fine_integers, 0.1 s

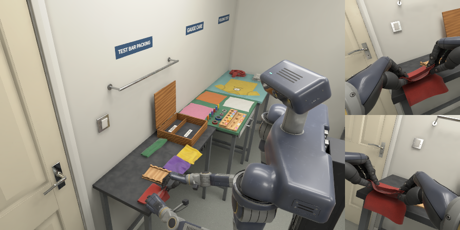R 553 -100 847, 56 45 -69, 79 -2 62, 0, tips 15 37 125, 21 50 126, 4 48 125, -12 47 122, -28 49 109. L 557 -1 847, 53 -49 -69, -78 3 -62, 0, tips 15 -39 125, 24 -48 125, 4 -48 126, -13 -47 122, -27 -49 110. Base. Camera 65 734 1831, 41 -78 -48, -88 -47 1
55328,-10017,84703,18166,20930,11578,0,1474,3727,12519,2059,5037,12562,415,4790,12536,-1236,4699,12202,-2795,4888,10908,55717,-89,84692,-17500,21689,-11798,0,1452,-3860,12530,2420,-4846,12514,378,-4813,12574,-1284,-4733,12189,-2732,-4893,10955,0,0,0

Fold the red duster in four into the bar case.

54695,-10204,84254,17920,20797,11731,0,1718,6122,11551,1950,3639,11997,460,4249,12235,-1236,4693,12202,-2783,4963,10907,55040,-358,84044,-17343,21597,-11907,0,1695,-6266,11573,1973,-3800,12067,463,-4119,12197,-1282,-4757,12186,-2736,-4933,10952,2,12,-2
